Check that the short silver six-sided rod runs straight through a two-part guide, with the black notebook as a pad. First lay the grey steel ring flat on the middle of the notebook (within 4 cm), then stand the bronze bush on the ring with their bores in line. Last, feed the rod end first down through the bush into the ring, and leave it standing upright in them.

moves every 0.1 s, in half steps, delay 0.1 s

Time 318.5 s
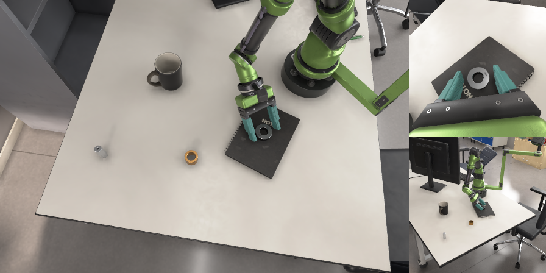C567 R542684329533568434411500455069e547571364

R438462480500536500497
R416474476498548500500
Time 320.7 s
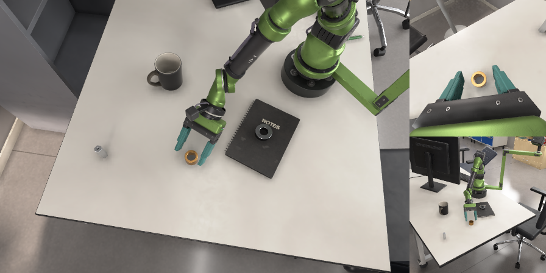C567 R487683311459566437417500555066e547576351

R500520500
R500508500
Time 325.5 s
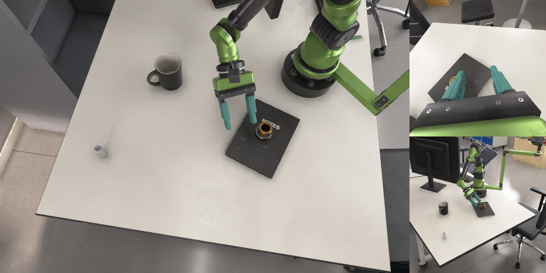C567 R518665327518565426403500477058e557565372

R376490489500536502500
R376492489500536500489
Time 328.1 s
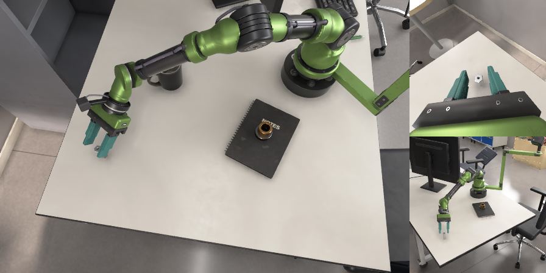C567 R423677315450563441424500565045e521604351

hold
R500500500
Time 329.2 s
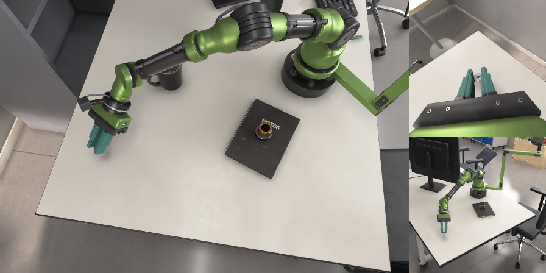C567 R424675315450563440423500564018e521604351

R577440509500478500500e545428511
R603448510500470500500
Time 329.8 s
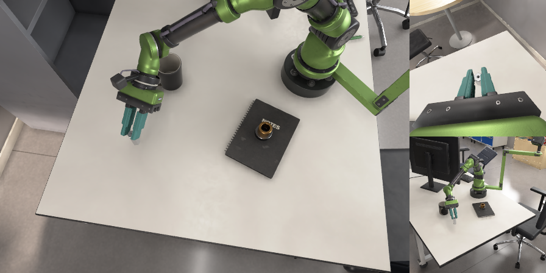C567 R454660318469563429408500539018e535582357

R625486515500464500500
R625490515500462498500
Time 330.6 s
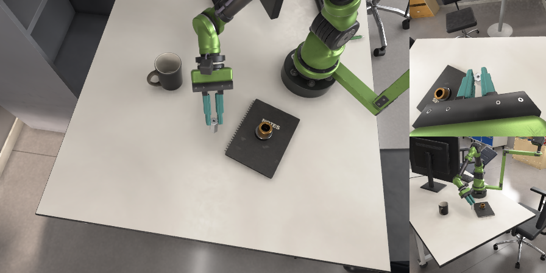C567 R507656325509563423401499488018e556566371

R625508517500464498500
R619514518500466500500
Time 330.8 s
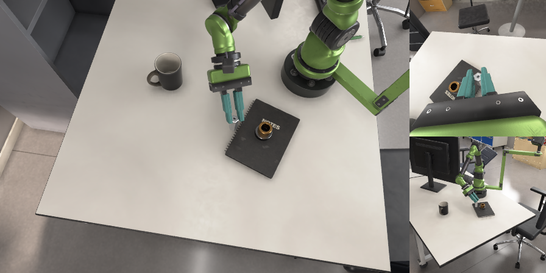C567 R520657326519563425403500475018e561564374

R607518517500468500500
R579522514500476498500
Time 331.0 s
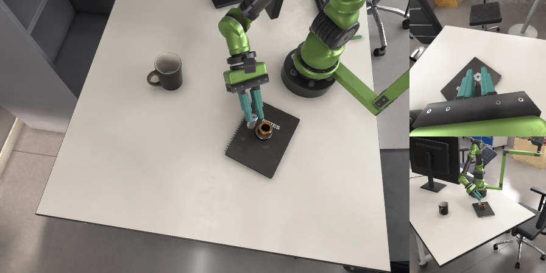C567 R533658328528563428407499464018e565562376

R549524508500484498500
R522516503
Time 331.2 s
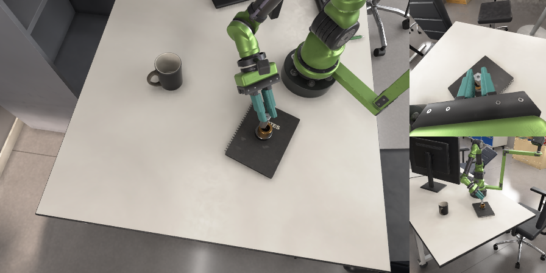C567 R540661330533563430410500457018e567562377

R506506501
hold
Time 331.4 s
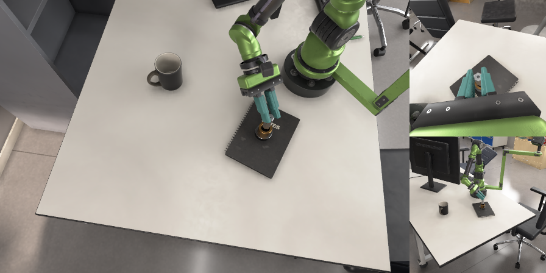C567 R542662330535563431411500455018e566562376

hold
R500500500
R500504500
R500510498
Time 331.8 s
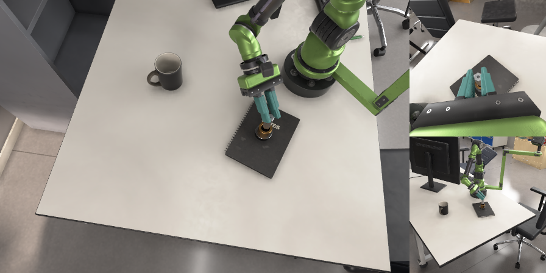C567 R542662330535563431411500455018e566562376

R500512498
R500512500
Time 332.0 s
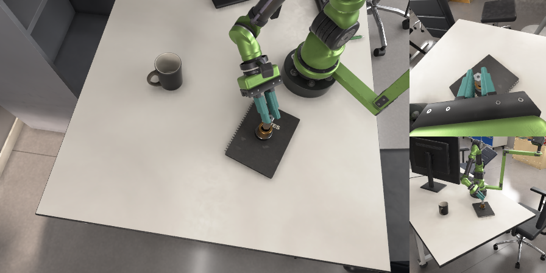C567 R542663330535563431411500455018e565562376

R500512500
R500510500
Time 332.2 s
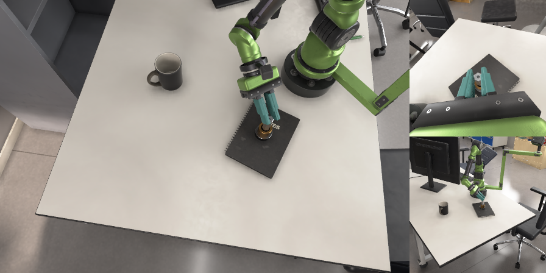C567 R542664330535563431411500455018e563563375

R500510500
R500512500
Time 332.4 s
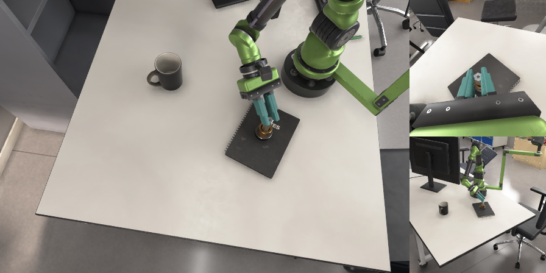C567 R542666329535563431411500455018e562563374

R500512500
R500510500
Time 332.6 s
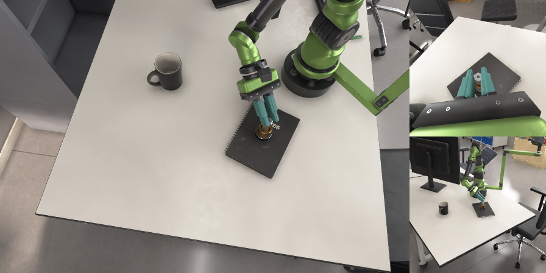C567 R542667329535563431411500455018e561564374

R500512500
R500512500
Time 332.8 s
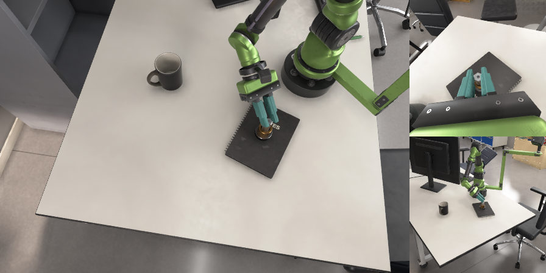C567 R542668329535563431411500455018e560564373

R498510500
R498510500
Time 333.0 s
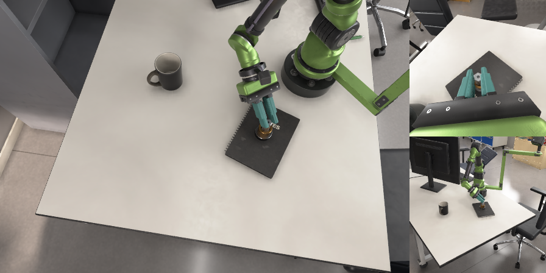C567 R542670329535563431411500455018e558565372

R500512500
R500512500
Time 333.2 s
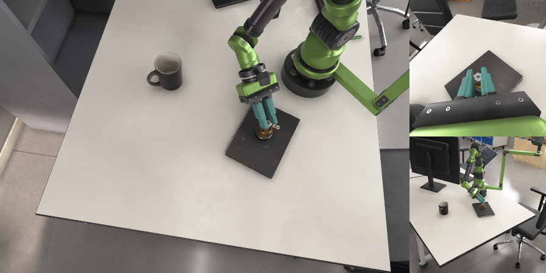C567 R542671329535563431411500455018e557565371

R500512500
R500510500
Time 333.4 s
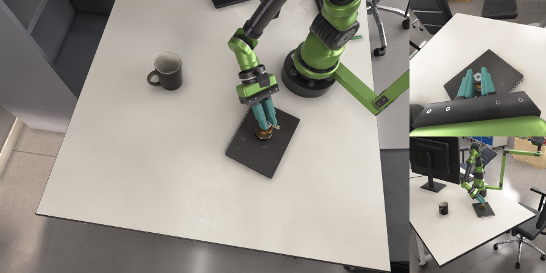C567 R542672329535563431411500455018e556566371

R500510500
R500512500
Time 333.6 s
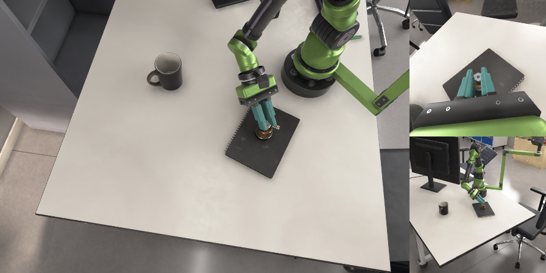C567 R542673329535563431411500455018e555566370

hold
R500502500
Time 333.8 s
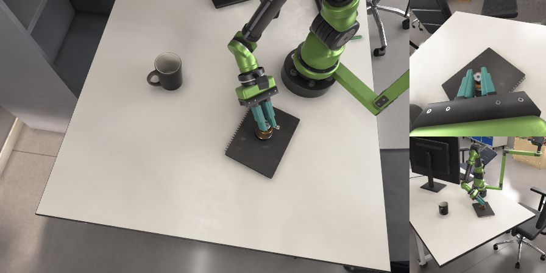C567 R542675329535563431411500455018e553567369

hold
hold
R500500500500500500521
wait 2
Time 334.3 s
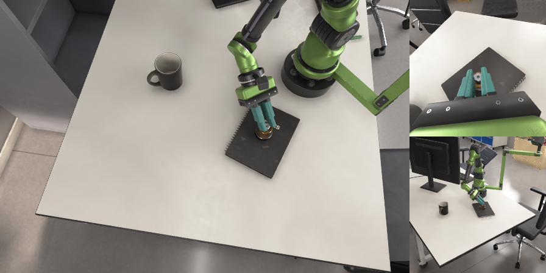C567 R542675329535563431411500455018e553567369

hold
hold
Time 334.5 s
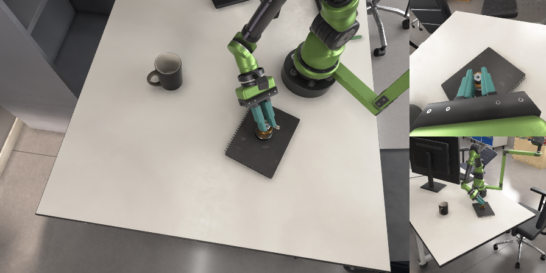C567 R542675329535563431411500455026e553567369

hold
R500494500
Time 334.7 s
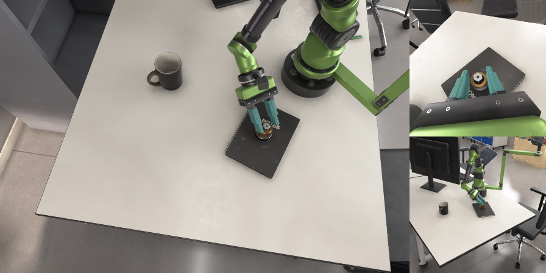C567 R542675329535563431411500455039e553567369

R500476502
R497452508500500500534
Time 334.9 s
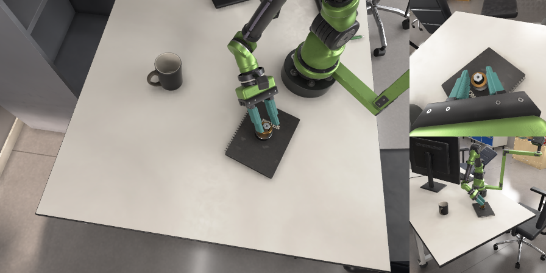C567 R542674329535563431411500455039e553567369

R492432517
R484424528500500500540
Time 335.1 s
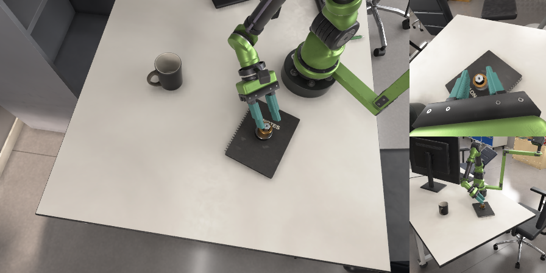C567 R541668331535563431411500455039e558565372

R479432542500500500540
R476448545500500500540
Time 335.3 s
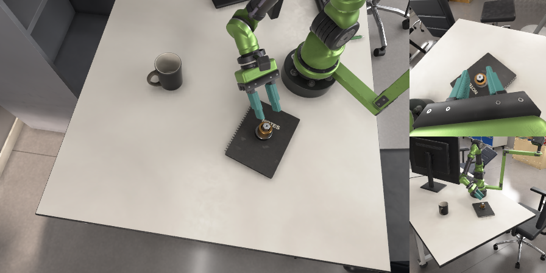C567 R539659334535563431411500455044e566562377

R479470540500498500540
R485488526500498498528
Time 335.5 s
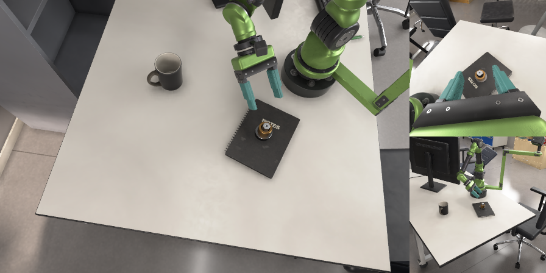C567 R537654339534563431411500455073e570561381

R492498513
hold
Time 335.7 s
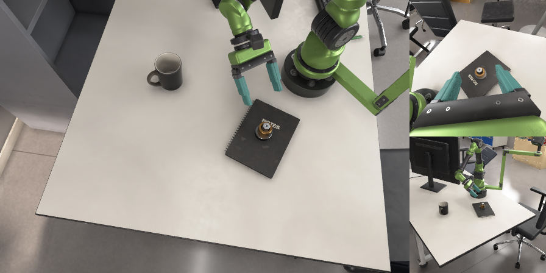C567 R536654341535563431411500455081e569561381

R500500500
hold
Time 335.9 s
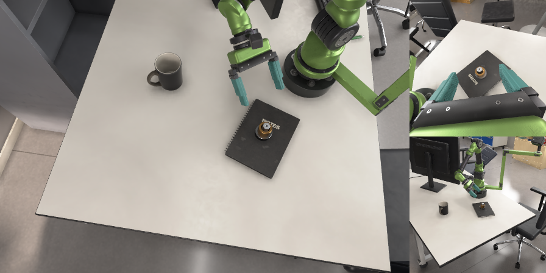C567 R535654342535563431411500455094e569561381

hold
hold
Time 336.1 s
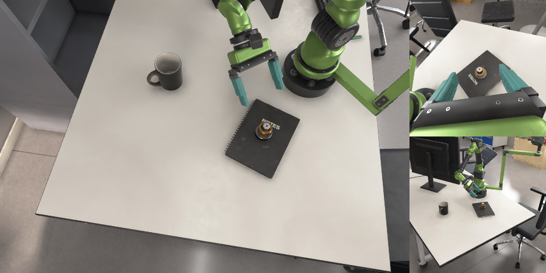C567 R536654342535563431411500455094e569561381

hold
hold
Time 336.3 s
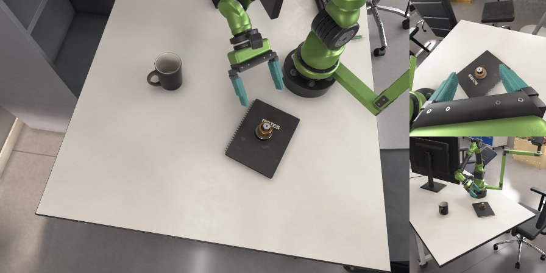C567 R536654342535563431411500455094e569561381

hold
hold
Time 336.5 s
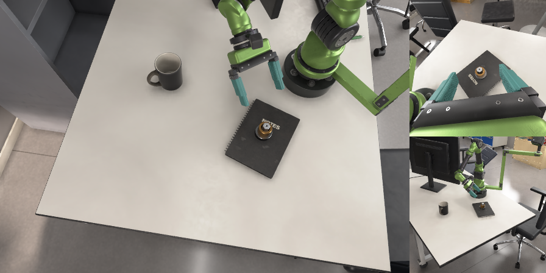C567 R536654342535563431411500455094e569561381

done
